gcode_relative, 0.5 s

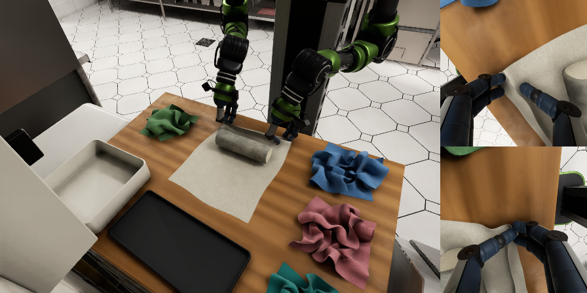R 381 -103 15, -1 0 -100, -100 1 1, 0, tips 0 -4 141, 12 6 144, -12 6 144. L 384 94 14, -1 1 -100, 85 -53 -2, 20, tips 0 17 141, 12 -20 144, -12 -20 144. Base. Camera 960 251 600, -57 -39 -72, -50 87 -7

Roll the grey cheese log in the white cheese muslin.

T2 G91 G1 X3.2 Y-1.1 Z-0.1 A0.0 B0.0 C0.0 S22.8
T2 M100 (thumb) 0.0 12.6 6.6
T2 M100 (index) 0.0 -9.1 4.2
T2 M100 (middle) 0.0 -8.2 4.2
